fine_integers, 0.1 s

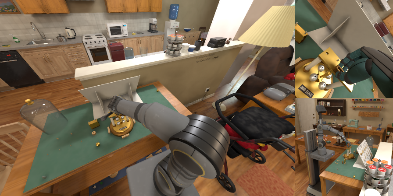R 438 155 182, 7 -4 -100, 99 9 7, 7, tips 14 31 104, 20 51 105, 6 50 105. Base. Camera 16 129 659, 68 -27 -68, -37 -93 0
43792,15544,18235,20691,22601,332,711,1363,3090,10384,1967,5112,10515,554,5010,10514,0,0,0

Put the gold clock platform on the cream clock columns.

43822,15584,17914,20682,22603,326,0,1439,4179,9991,1875,4501,10310,506,4376,10225,0,1,1
